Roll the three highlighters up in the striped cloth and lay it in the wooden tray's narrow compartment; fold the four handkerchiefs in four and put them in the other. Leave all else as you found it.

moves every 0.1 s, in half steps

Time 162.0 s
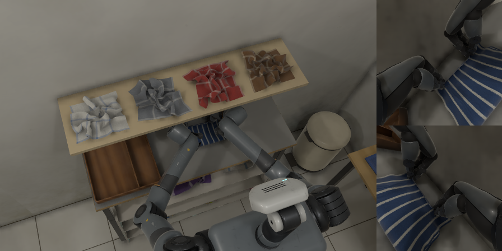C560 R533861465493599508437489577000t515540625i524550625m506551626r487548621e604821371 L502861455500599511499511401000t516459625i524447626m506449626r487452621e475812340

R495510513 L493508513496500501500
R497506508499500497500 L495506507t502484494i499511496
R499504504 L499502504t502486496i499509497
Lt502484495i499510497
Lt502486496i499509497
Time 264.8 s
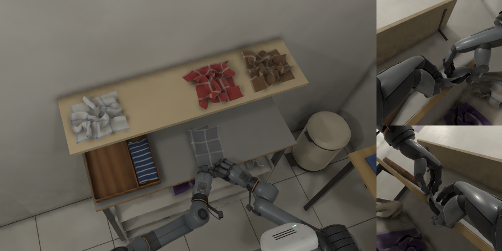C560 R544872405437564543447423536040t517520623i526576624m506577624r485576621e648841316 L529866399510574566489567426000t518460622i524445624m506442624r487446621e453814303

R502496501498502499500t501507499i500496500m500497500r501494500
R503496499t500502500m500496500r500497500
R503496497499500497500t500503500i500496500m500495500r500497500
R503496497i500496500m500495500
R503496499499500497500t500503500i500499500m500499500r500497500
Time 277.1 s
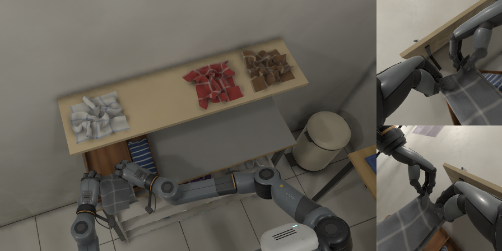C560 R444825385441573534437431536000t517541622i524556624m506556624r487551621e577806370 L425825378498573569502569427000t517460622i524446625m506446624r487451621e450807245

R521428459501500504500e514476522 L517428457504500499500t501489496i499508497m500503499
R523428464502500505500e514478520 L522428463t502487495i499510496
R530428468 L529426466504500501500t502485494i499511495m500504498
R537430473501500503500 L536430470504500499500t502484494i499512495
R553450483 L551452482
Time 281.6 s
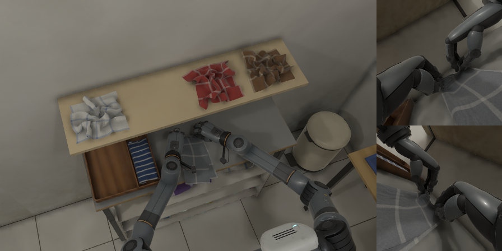C560 R520862447452581533433441546000t517542622i524556624m506554624r487551621e625827364 L500861440505581559493559419000t517459623i524445625m506446625r487453621e465822311

Lm500503499
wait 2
Rt501512496i499492497m500496499 Lt501494498i499507498m500502499r500499500
R499500502499500497500t500504499i500496499m500499500r500503500 L500502500497498501500t501497499i500504498m500501499r500496500
R497500501498500495500t500495501i500502500m500504500r499507500 L499502502493498502500t500505500i500497499m500496500r499492500
R499500504496500494500t499494501i500501500m500502500r499506500 L499500504491500501500i500498499m500497500r499492500
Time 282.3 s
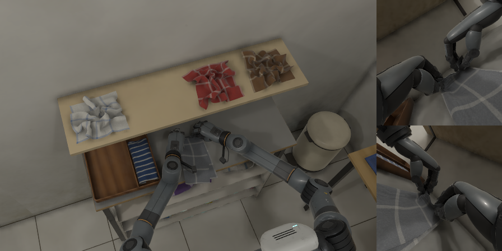C560 R519862447453582533432443546000t517541622i524557624m506555624r487554621e626824367 L500862440504582557494557418000t517460623i524445625m506445624r487449621e464820313

R498502506496500492500t499489501i501506500m500508500r499508500 L498500506491500501500t500508501i500495500m500494500r499491500
R498502506496500492500t500494501i500503500m500503500r500503500 L498500506494500500500t500505501m500497500
R498500506496500494500t500493500i501506500m500506500r499506500 L498500506494500500500t500506500i501494500m500494500r499493500
R500498506496500494500t500498500i500502500m500501500r500502500 L496500505493500502500t500503500i500497500m500497500r500497500
R497496509t500494500i501506500m500506500r499507500 L495496509493500502500t500505500i500495500m500495500r500495500
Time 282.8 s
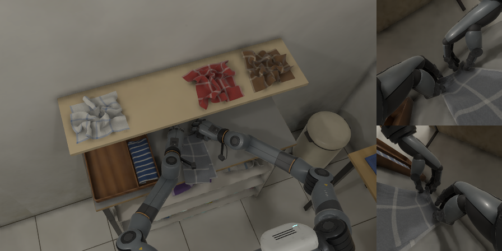C560 R519862448458586529429449549015t517531623i525563624m506562624r486562621e626815374 L500862441504586551493551414014t517468623i525438624m506438624r486438621e461813317

R497492514497500497500t500498500i500502500m500502500r500502500 L495490513t500502500i500498500m500498500r500498500
R497486516495502496500t500494500i501506500m500507500r499506500 L492482516496498501500t500505500i500495500m500495500r499494500
R499476521498502495500t500498500i500502500m500502500r500502500 L488476515496498501500t500502500i500498500m500498500r500498500
R498472512498502495500t500494500i501506500m500506500r499506500 L488472509496500501500t500505500i500495500m500495500r500495500
R503476499498502495500t500498500i500502500m500502500r500502500 L491476495496502501500t500501500i500499500m500499500r500499500
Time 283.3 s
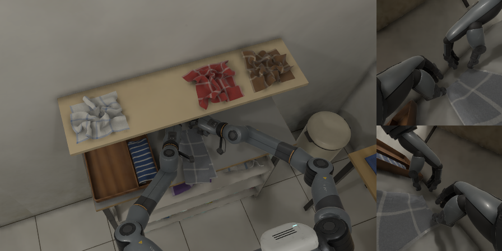C560 R518858452462588527428453551026t517526623i525568624m506568624r486568621e624806379 L497858445503588547493547412023t517473623i525433625m506433624r486433621e460806321

R506476489498504495500t500494500i501506500m500506500r499506500 L493476483496502501500t500505500i500496500m500496500r500496500
R512476479496504494500t500498500i500502500m500502500r500502500 L491478471496502501500t500501500i500499500m500499500r500499500
R516476474494502494500t500494500i500505500m500506500r499506500e488366528 L492480463496502501500t500504500i500496500m500496500r500496500
R520482467494504492500t500498500i500502500m500502500r500502500e484380516 L494480458496502501500t500501500i500499500m500499500r500499500
R520486462494504492500t500494500i500505500m500506500r499506500 L499484455496504501500t500504500i500497500m500497500r500497500
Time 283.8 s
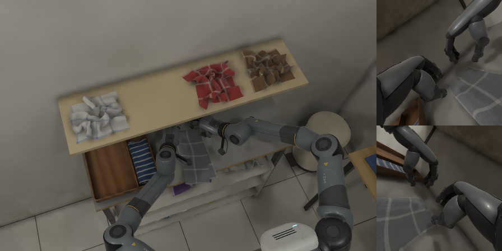C560 R521851446466591525428458555038t517520623i526574624m506575624r485575621e623775387 L495852437504590543491543410031t516477623i526429625m506429624r485429621e452797317

R524494462494506492500t500498500i500502500m500503500r500502500e492430499 L501490454t500501500i500500501m500499500r500499500
R519500452494504494500t500494500i500505500m500505500r500505500e497444497 L506498447498502499500t500503500i500497500m500497500r500497500e473486467
R516504442496504494500t500498500i500502500r500502500e502456494 L510502442498504499500t501500500i500500499m500499500r500499500
R514504431498504495500t500494500i500505500m500505500r500505500e506466494 L514504435t500503500i500497499m500498500r500498500
R517508423498504495500t500497500i500502500m500503500r500503500e513476494 L519508428500504500500t500501500i500499500m500500501r500500501
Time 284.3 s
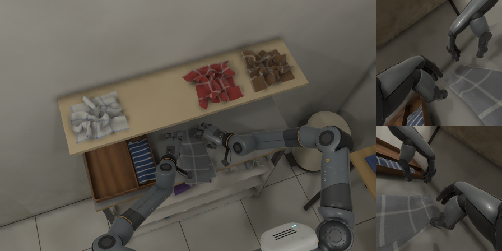C560 R526851431473593523428464560049t516515623i527579624m506581624r484580621e623760386 L498851421505591542489542410036t517479623i526427624m506427625r485426621e445794307

R518510419498504495500t500494500i500505500m500504500r500505500e517490495 L519508428t500503500i500497500m500498500r500498500
R515512421497502497500i500502500r500503500e520502497 L518508430t500501500i500500501m500499500r500499500
R516514425495502496500t500495500i500505500m500504500r500505500e522512497 L518510436498502499500t500502500i500498500m500498499r500498500
R514516431495502496500t500496500i500502500r500503500e520516498 L516514444
R514522435495504496500t500496500i500505500m500504500r500504500e517524500 L514518448m500499500r500499500
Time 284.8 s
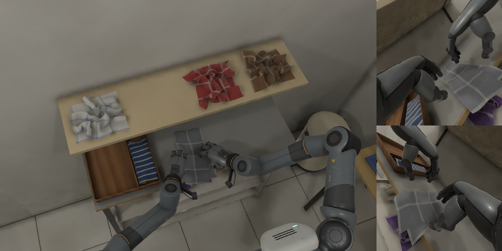C560 R531854410477595521429469563061t516508623i527585624m506586624r484586621e628760385 L502853403506591542487542410041t517482623i526424625m506424624r485424621e441795295

R515532433496502494500t500495500i500504500m500504500e515534501 L514526448
R514532448498502495500i500505500m500504500r500504500 L510526459
R509526467497502497500t501493500i501507500m500507500r499507500 L507522475
R504518482 L504514489
hold
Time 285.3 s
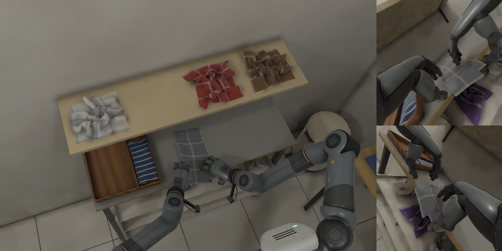C560 R534862398481596518429474566077t517500623i528593625m506594624r483594621e630767385 L505859394506591542487542410042t517482623i526424624m506424625r485424621e441798289

L500502500
hold
hold
R498508499
R499518496
R498526493
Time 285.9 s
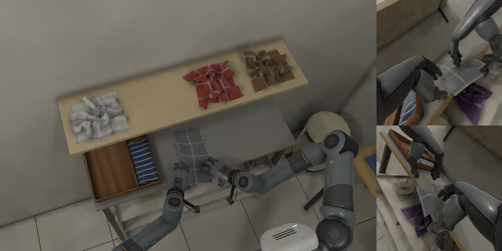C560 R534864398481597518429474565080t517498623i528594625m506595624r483595621e629768386 L505859394506591542487542410042t517482623i526424624m506424625r485424621e441799289

R498528493498498499500
R499520496
hold
hold
R500500500
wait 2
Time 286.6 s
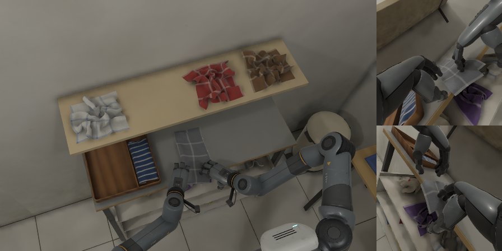C560 R534868397481597517428475565080t517498623i528594625m506595624r483595621e629772386 L505859394506591542487542410042t517482623i526424624m506424625r485424621e441799289

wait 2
R500502500
hold
R503502503500498500500
R506502506500496500500
R509502510500492500500
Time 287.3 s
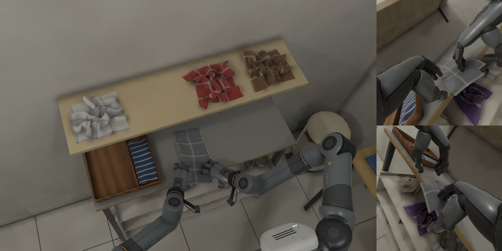C560 R535869398481597517427475563080t517498623i528594625m506595624r483595621e629772386 L505859394506591542487542410042t517482623i526424624m506424625r485424621e441799289

R511502512499490502500
R512502515499490502500
R512502515500490500500
R510502514500490500500
R512502515500490500500
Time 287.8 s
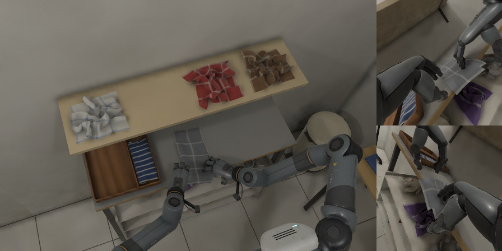C560 R537869402479597515421474556080t517498623i528594625m506595624r483595621e635773384 L505859394506591542487542410042t517482623i526424624m506424625r485424621e441799289

R512502513500490500500
R512504515500492500500
R507502511500494500500
R506502508498496499500
Rm500499501
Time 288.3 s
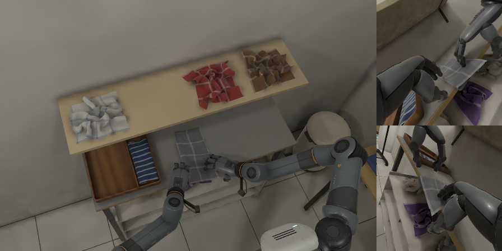C560 R539869404478597513418474551081t517498623i528594625m506596624r483595621e639774383 L505859394506591542487542410042t517482623i526424624m506424625r485424621e441799289

hold
R502502501500500500500
hold
Rm500498500
hold
Rm500497500
R503502503
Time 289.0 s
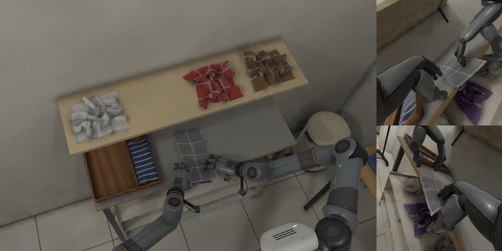C560 R540869404477596514418474550081t517498623i528594625m506596625r483595621e640774382 L505859394506591542487542410042t517482623i526424624m506424625r485424621e441799289

R507502505498498499500
R510502508498496499500
R514502509500494500500
R512502508
R509502505498498499500
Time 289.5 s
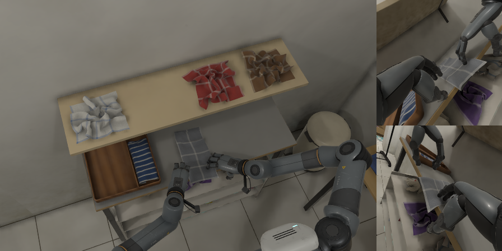C560 R542869406477596513416473547080t517498623i528594625m506595625r483595621e643776381 L505859394506591542487542410042t517482623i526424624m506424625r485424621e441799289

Rm500497500
hold
hold
R500500500500502500500t500502500i500499500m500496500r500499500 L504502501502500501500
R499498497502504501500t500504500i500497500r500497500 L506506502504500499500i500501500
R495496496502506501500t500505500m500499500r501493500 L508508501509502499500
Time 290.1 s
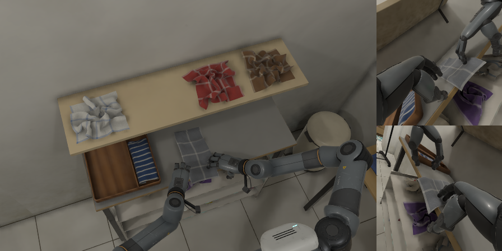C560 R543869407477596513416473548077t517500623i528593624m506593624r483594621e644776381 L506859394506590543487543411042t517482623i526424624m506424625r485424621e442800289

R493494495501510503500t500511501i499493501m500498500r501493500 L510510501509502499500t500499500i500499500r500501500
R493490495503510503500t500502500i500499500m500499500r500497500 L512512502509500499500i500501500m500501500
R496492494503510503500t500506500i500496500m500497500r500496500 L514512503511500498500i500499500m500501500
R496492494503510503500t499500500i500499500r500499500 L512512502511500498500t500496500i500503500m500501500
R493492495503510503500t500503500i500495500m500495500r500497500 L513512500509500499500t500499500i500501500m500501500r500501500
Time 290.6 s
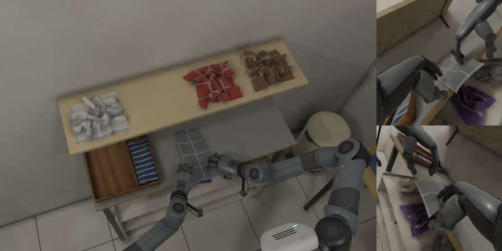C560 R541867405475595518422470555065t517508624i527588625m506590624r484586621e642775381 L509862395508585552487552416040t517481623i526425624m506425625r485425621e445808286

R493492495503510503500m500495500 L513512500509500499500t500496500i500502500m500501500
R495494496503508503500t500503500i500496500m500495500r500497500 L512512502511500500500t500501500
R496494494503506503500t500501500i500499500m500499500 L510512501509500499500
R497494497501506503500t500507500i500496500m500498500 L506508500505500498500
Rt500501500i500499500m500498500
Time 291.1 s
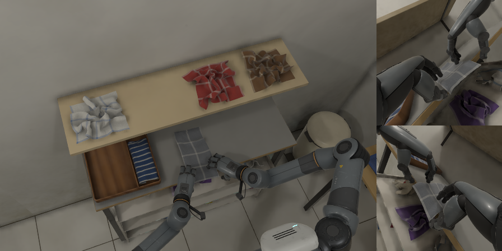C560 R540865404474594522427466560058t517510624i527584625m506585624r484584621e641775382 L512865395508581558488559420037t517480623i526426624m506426624r485426621e448815284

R500500500t500506500i500496500 Li500499500
Rt500498500i500501500
hold
hold
R498500499e515518493
Re532548482
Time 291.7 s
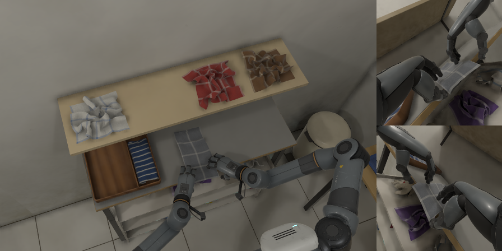C560 R539865404474594522427466560056t517511624i527583625m506584624r484583621e642777381 L511865395509581558488559420038t517480623i526426624m506426624r485426621e448815284

R501500498e541558474
Re539564469
R500498500e535562468
Re529562466 L500500500
Re525560464
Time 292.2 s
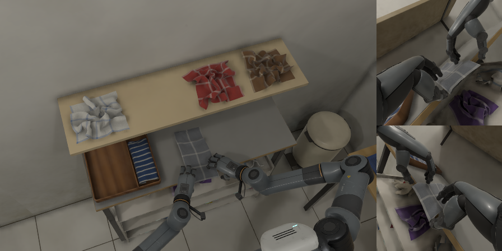C560 R540865404475594521427467560056t517511624i527583625m506584624r484583621e652793373 L512865395509581558488559420038t517480623i526426624m506426624r485426621e448815284

Re522562461
R500500500e517566457
Re512566455
R500500500501500503500e508564454
Re503566448
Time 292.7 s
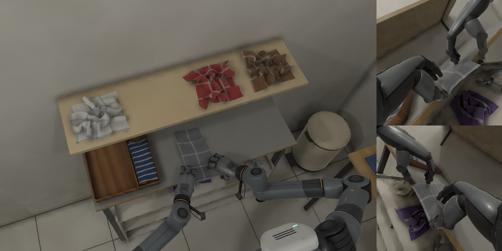C560 R540865404474594521427467560056t517511624i527583625m506584624r484583621e656810362 L512865395509581558488559420038t517480623i526425624m506426624r485426621e448815284

R500498500e496568446
Re490566444
Re483568439
R499500502e476568436
Re467566431
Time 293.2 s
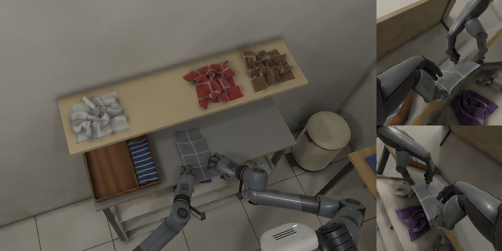C560 R540865404474594521427466560056t517511624i527583625m506584624r484583621e653828346 L512865395509581558488559420038t517480623i526425624m506426624r485426621e448815284

R500500500501502498500e469550443
Re483526471
hold
hold
hold
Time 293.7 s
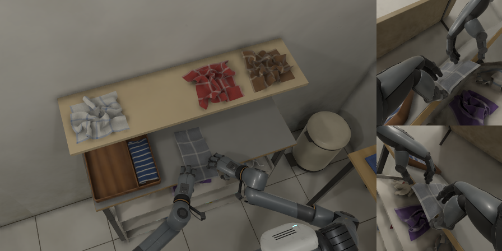C560 R540865404475594521427467560056t517511624i527583625m506584624r484583621e649835338 L512865395509581558488559420038t517480623i526425624m506426624r485426621e448815284

R499504496504500506500i500499500m500499500r500499500 L503502497504500501500i500501500
R501508492509502512500t500501500i500498500m500498500r500498500 L506506494506500500500i500499500
R502514488514502515500t500505500i500497500m500499500 L509510493509500499500i500501500e510516491
R500518487517504519500t500502500i500498500m500498500r500498500 L513512492511500498500i500499500r500501500e512520489
R498520487518504521500t500503500i500498500r500498500 L513514492513500498500t501496500i500502500m500501500e514522490
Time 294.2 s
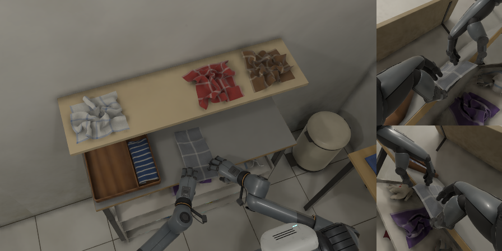C560 R540868403465589530433453557051t517514624i527581625m506582625r484582621e648840326 L514867394509577563488564424038t517480623i526426624m506426624r485426621e450819282

R496518486518502521500t500508499i500495500m500496500r500497500 L510514495513500498500t500499500
R495514490518502521500t500501500i500499500m500499500 L507510498511500498500t500495500i500503500m500502500
R493510495518504521500t500506500i500496500m500498500r500497500 L506508500510500497500t500501500i500501500r500501500
R489506502518504521500t500498500i500499500m500498500 L504508506509502499500t500501500
R485504507517504519500t500499500i500499500 L502506511507502498500
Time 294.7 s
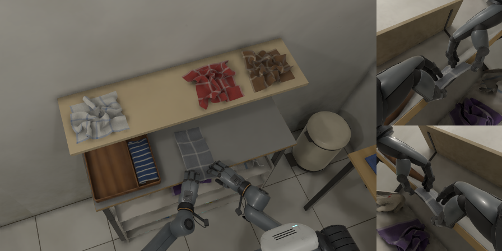C560 R537871401449573545446432549042t517519624i526577625m506579625r485578621e636847305 L516869394510570571489572431034t517478624i526428624m506428624r485427621e453822282

R485502512512502513500m500498500 L499502515504500499500
R488502511508502507500 L498500512
L499498508
hold
hold
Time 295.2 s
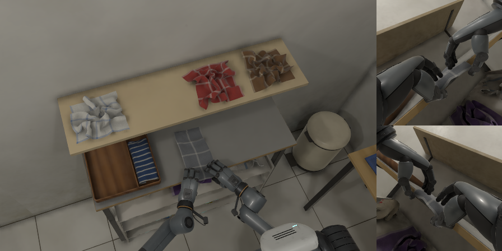C560 R535871403446567551451425545044t517517624i526577625m506577625r485577621e627848301 L516870397511568572489573433035t517479623i526428624m506428624r485427621e454823284

hold
R500500500501500503500t500499500i500501500m500501500 L500502494501500498500i500499500m500499500r500499500
Rt500498500i500502500m500502500r500502500 L503502486503500499500t500503500i500497500m500497500r500497500
R500502500503500503500i500502500 L503502480504500499500
R501504498505498504500t500497500i500502500m500502500r500502500 L504504478504500499500t500503500m500497500
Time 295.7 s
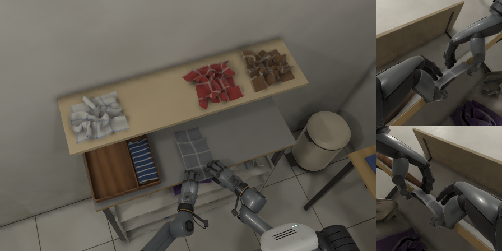C560 R535871403444564552453424544047t517515624i526578625m506579625r485579621e626848300 L516870393511566574490575434039t517481623i526425624m506425624r485425621e454823282

R503506499502498505500i500502500m500502500r500502500 L503506484505500498500t500504500i500496500m500496500r500497500
R502504501502500505500t500498500i500502500m500502500r500502500 L502506494507500498500t500503500i500497500m500498500
R500502500503500503500t500498500i500502500m500502500r500502500 L500508500507500498500t500505500i500495500m500495500r500495500
R501502498503500503500t500498500i500502500m500502500r500502500 L499508502507500498500t500502500i500498500m500498500r500498500
R501502498 L502508501506500500500t500504500i500496500m500496500r500496500
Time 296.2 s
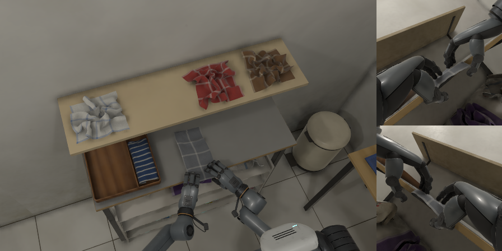C560 R535872403441561553455421541053t517512624i527581625m506582625r484582621e625848299 L516872392512561578491579439049t517486623i527421625m506420625r485421621e454824282

R500502500501500503500 L502506501506500500500
hold
hold
hold
R499500502 L498498506
R499500504 L497498514
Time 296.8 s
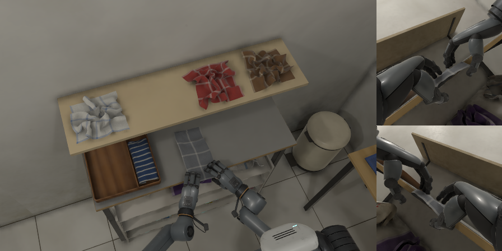C560 R535872403441560554456420541054t517512624i527582625m506582625r484582621e624848299 L516872393512560579491580441054t516488624i527418625m506418625r484418621e455824283

R498500506 L495500521
R497500508501502498500t500501500r500498500 L494498523t500498500r500502500
Rt500506500i500497500m500499500 L498496518497498501500i500502500m500501500r500501500
R499498502t500503500i500498500m500498500 L499496510t500496500i500503500m500503500r500503500
R500496500501500498500t500503500m500499500r500497500 L499496502497500501500i500502500m500501500r500505500
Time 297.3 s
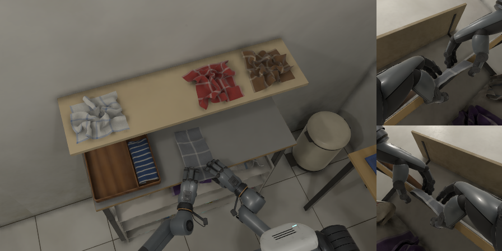C560 R534872405442560554456420541049t517515624i527580625m506581625r484580621e623848299 L515872398511561579491579440050t517486623i527420625m506419625r484419621e456825286

R500496500499500497500t501508499i500495499m500497499r500495500 L498496499t501491500i500504500m500502500
R502496501497500497500t500503500i500496500m500495500 L498496499496500501500t500497500i500504500m500504500
R503494499497500497500t500504500i500495500r500495500 L501496498t500496500i500503500m500502500r500504500
R503492499497500497500i500497500m500496500 L501494496496500501500t499500500m500502500r500502500
R503494499497500497500t500503500i500495500m500495500r500496500 L499494497496500501500t500497500i500505500m500505500r500505500
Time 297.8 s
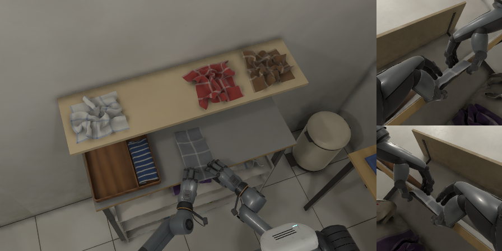C560 R535871404444563553453423543039t517520623i526574625m506576624r485574621e626848300 L515871397511564576491577437041t517480624i526424625m506423625r485426621e455824284

R503494499497500497500t500503500m500495500r500497500 L499494497496500501500t500497500
R501494498497500497500t500501500i500499500m500500501r500496500 L501494498496500501500t500496500i500505500m500505500r500505500
R501494498497500497500t500508499i500496500m500499500r500495500 L501494498496500501500t500496500i500505500m500505500
R503494499497500497500t500503500i500496500m500496500 L499494497496500501500t500496500i500502500m500501500r500504500
R503494497497500497500t500503500i500495500m500494500r500497500 L499494497496500501500t501488498i500506499m500503499r500504500
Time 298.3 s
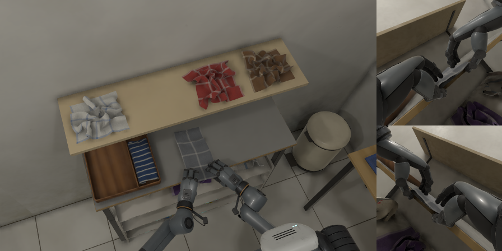C560 R535869404446567551451425545028t517526623i526569625m506572625r486568621e629848302 L515869397511567574490574434029t517476624i526431625m506430625r485432621e454823283

R503494497497500497500t500502501i500495500m500495500r500496500 L499494497496500501500t502481495i499510498m500506499r500504500
R503496497495500496500t500503500m500495500 L501496498496500501500t502482495i499510498r500503500
R501496496495500496500t500504500i500495500m500495500r500495500 L501494498496500501500t501490497m500505499r500503500
R501496498497500497500t500505500m500495500 L500492500496500501500t499498500i500501500m500502500r500504500
R503494499497500497500i500495500m500495500r500495500 L498494499496500501500t499504501i500497501r500504500
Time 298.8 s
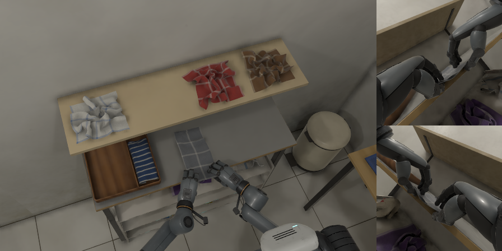C560 R536868403448570549448429548017t517530624i525562625m506563625r486562621e632847303 L515868396510570570490571430007t519462621i525441623m506436623r486437621e453823282

R503494497497500497500t500504500m500495500 L499496497496500501500i500497501
R503496497498500495500i500499500m500499500r500495500 L499496496495500502500t499502501i500499501m500501500r500502500
R503496497498498495500t500509498i500495499m500497499r500495500 L501496496495500502500t500499500i500501500
R501496496497498497500t500504500i500495500m500495500 L501496496496500501500t499504502i500499501m500500501r500503500
R503498497496500499500t500504500r500495500 Lt499500502i500502501m500503501r500506500
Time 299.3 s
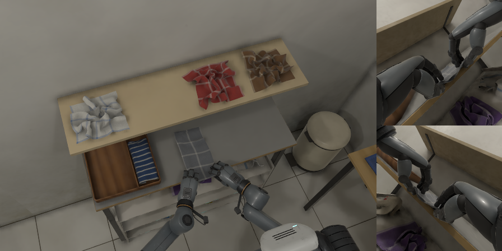C560 R537867402450574546445432549003t517538623i524556624m506558624r487555621e636846306 L515867395510574567489568427011t517465622i525439624m506437624r486441621e453822281

Rt500502501i500496500m500495500r500495500 L499498497498500499500
R501498498t500504500i499495500m500494500r500495500 Lt500496500i500504500m500505500r501506500
R500498500501500498500t500505500i499494500m500494500r500495500 L500498500t500495500i499505500m500505500r501506500
R500500500t500507500i499493499m500494500 Lt500495500i500505500m500505500r501506500
Rt500505499i500495499m500497499 Lt500496500i500505500m500505500
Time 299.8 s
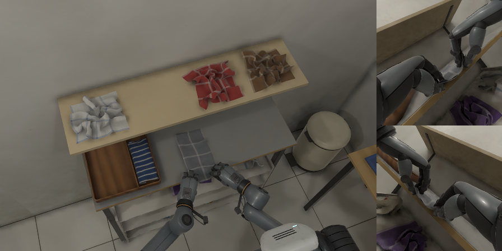C560 R537866402451574546445433550000t517537625i524553626m506552626r487549621e637846307 L515867395510574566489567426002t517462624i524444625m506443625r487450622e452821281

Rt501515495i499490497m500494497 Lt500495500i499506500m500505500
Rt502523491i499486494m500491495 Lt500494500i499506500m500506500
Rt503526490i499484494m500490495 Lt500493499i499508498m500506499
Rt503526490 Lt500496499m500507499
Lt501486496i499508497m500505497
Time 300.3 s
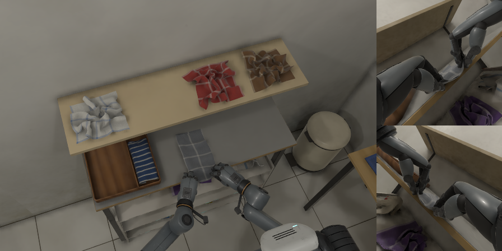C560 R537867402451574546445433550000t516537625i524551625m506552626r487548621e637846307 L515867395510574566489567427000t516464626i524449625m506447626r487452621e452821281

Lt502477492i499511496m500507496
Lt504470489i499514494m500508495
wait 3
L500502500
Lt503477492i499513495m500507497
L499504502502500501500t501490496i500504498m500500498r499494500
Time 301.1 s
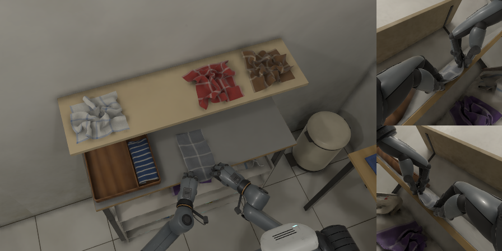C560 R537867402451574546445433550000t516537625i524551625m506552626r487548621e637846307 L515867395510574566489567427000t516462625i524447626m506447626r487452621e452821281

L501506504504500499500t501495498i500501499m500501499r500496500
L501508504504502499500t501502498i501494499m500495498r499493499
L499508504504502499500t501498498i500498499m500500499r500497500
L501506504504500499500t500504498i501493498m500494499r499493500
L501504503506500500500t500503499i500496499m500497500r500496500
